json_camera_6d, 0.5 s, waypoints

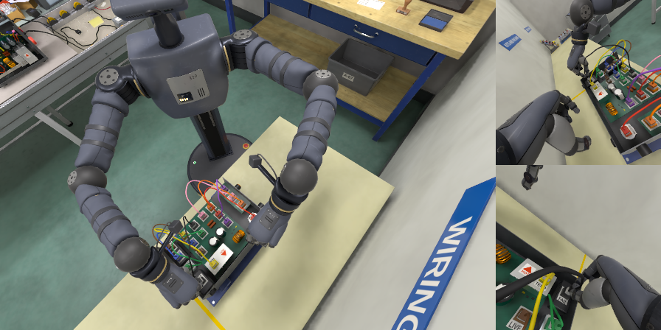R -143 333 642, 13 46 88, 75 53 -39, 0, tips 16 37 125, 17 51 125, 6 45 63, -10 43 56, -22 42 51. L 37 173 605, 8 43 90, 66 -70 28, 32, tips 15 -14 124, 15 -79 125, 6 -43 74, -10 -40 66, -21 -39 59. Base. Camera 862, -8 -43 -90
{"right": {"position": [-0.143, 0.333, 0.642], "rotation": [0.645, -0.714, 0.272, 0.752, 0.531, -0.390], "gripper": 0.000, "thumb": [0.016, 0.037, 0.125], "index": [0.017, 0.051, 0.125], "middle": [0.006, 0.045, 0.063], "ring": [-0.010, 0.043, 0.056], "little": [-0.022, 0.042, 0.051]}, "left": {"position": [0.037, 0.173, 0.605], "rotation": [-0.749, -0.566, 0.344, 0.657, -0.700, 0.279], "gripper": 0.032, "thumb": [0.015, -0.014, 0.124], "index": [0.015, -0.079, 0.125], "middle": [0.006, -0.043, 0.074], "ring": [-0.010, -0.040, 0.066], "little": [-0.021, -0.039, 0.059]}, "base": [0.000, 0.000, 0.000]}

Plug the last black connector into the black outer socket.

{"right": {"position": [-0.144, 0.344, 0.663], "rotation": [0.646, -0.714, 0.270, 0.753, 0.537, -0.381], "gripper": 0.000, "thumb": [0.017, 0.050, 0.121], "index": [0.019, 0.040, 0.121], "middle": [0.006, 0.044, 0.064], "ring": [-0.010, 0.043, 0.056], "little": [-0.021, 0.041, 0.052]}, "left": {"position": [0.038, 0.175, 0.605], "rotation": [-0.749, -0.567, 0.343, 0.657, -0.701, 0.278], "gripper": 0.031, "thumb": [0.015, -0.014, 0.124], "index": [0.015, -0.079, 0.125], "middle": [0.006, -0.043, 0.074], "ring": [-0.010, -0.040, 0.066], "little": [-0.021, -0.039, 0.060]}, "base": [0.000, 0.000, 0.000]}
